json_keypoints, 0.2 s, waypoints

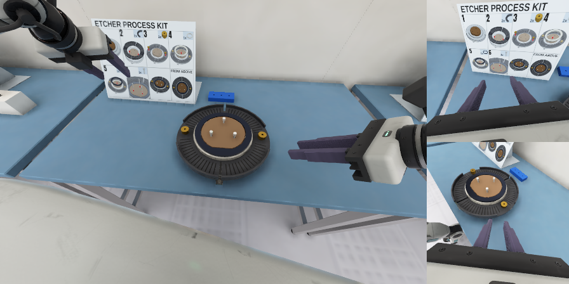R 397 -139 114, 37 53 -77, 82 -57 0, 33. L 498 449 184, 58 27 -77, 42 -91 0, 70. Camera 142 19 413, 59 16 -79, 26 -97 0
{"right": {"points": [352.8, -202.2, 206.0, 375.1, -123.6, 114.2, 418.4, -153.7, 114.0]}, "left": {"points": [427.6, 416.2, 276.3, 516.6, 407.8, 184.5, 478.9, 489.3, 184.4]}}

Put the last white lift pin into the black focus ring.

{"done": true}
